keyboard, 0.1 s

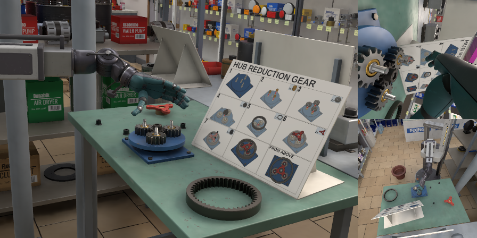R -32 358 1202, 40 57 -72, 88 -1 48, 93, tips 14 -36 107, 21 130 100, 4 127 106, -14 129 102, -32 120 82. Base. Camera 480, 1 30 95, 100 -5 0

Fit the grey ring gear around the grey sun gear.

> d1 r1 s1 thumb 0 2 1 index -1 -3 3 middle 0 -5 5 ring 0 -5 5 little 1 -5 6
